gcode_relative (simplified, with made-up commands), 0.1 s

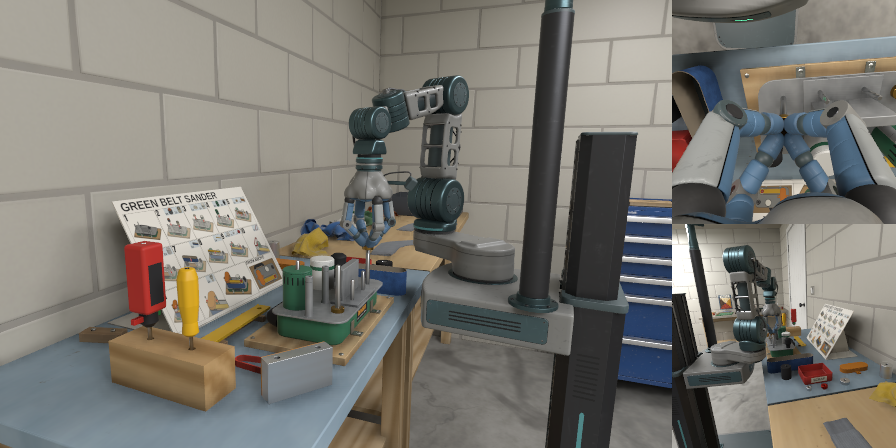R 291 158 168, 0 0 -100, 69 73 0, 7, tips 0 -14 152, 13 0 153, 0 12 152, -12 0 153. Base. Camera -93 1059 370, 45 -88 -17, -89 -46 1

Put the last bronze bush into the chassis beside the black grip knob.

G91 G1 X0.0 Y0.1 Z-8.6 A0.0 B0.0 C0.0 S0.0
